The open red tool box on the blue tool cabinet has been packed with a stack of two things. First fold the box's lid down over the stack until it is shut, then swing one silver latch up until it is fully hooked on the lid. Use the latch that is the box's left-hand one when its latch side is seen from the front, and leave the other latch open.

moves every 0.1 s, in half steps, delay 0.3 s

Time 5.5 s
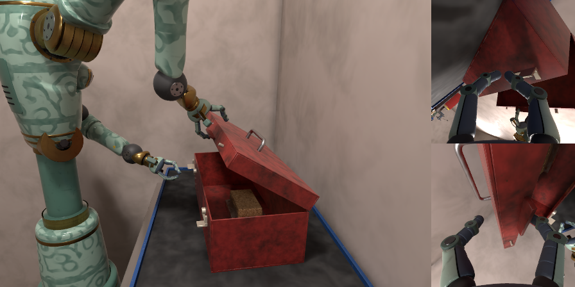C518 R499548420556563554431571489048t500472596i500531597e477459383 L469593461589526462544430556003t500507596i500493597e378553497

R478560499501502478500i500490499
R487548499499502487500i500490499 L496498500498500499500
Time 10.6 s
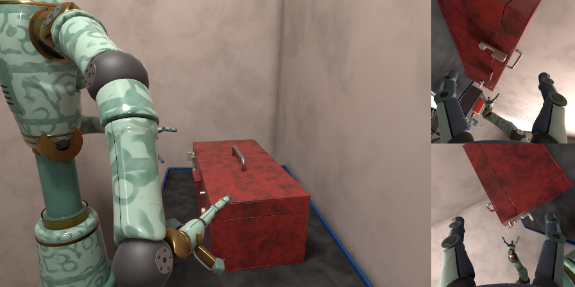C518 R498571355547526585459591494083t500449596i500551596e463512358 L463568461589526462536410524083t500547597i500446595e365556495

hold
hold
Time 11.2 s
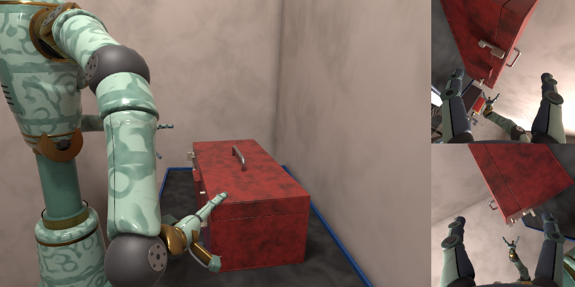C518 R497569354547526585459591494083t500451596i500549597e464510358 L461567462589526462537410524083t500550597i500450597e362555496

hold
hold
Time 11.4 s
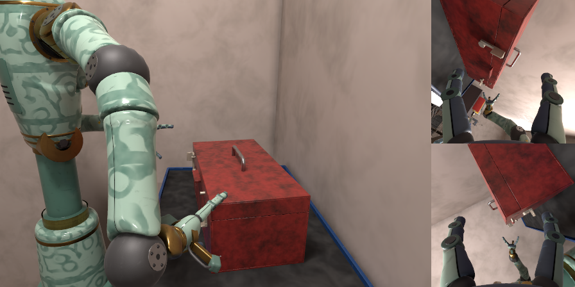C518 R497569354547526585459591494083t500451596i500549597e464510358 L461567462589526462536410524083t500550597i500451597e362555496

hold
hold
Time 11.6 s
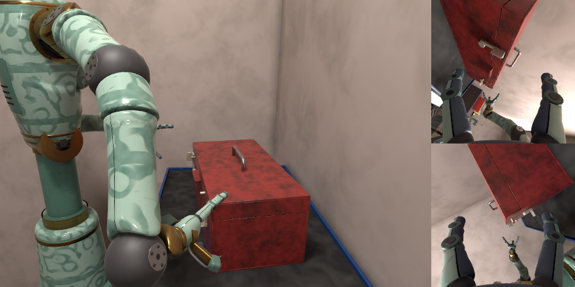C518 R497569354547526585459591494083t500451596i500549597e464510358 L461567462589526462537410524083t500550597i500451597e362555496

done
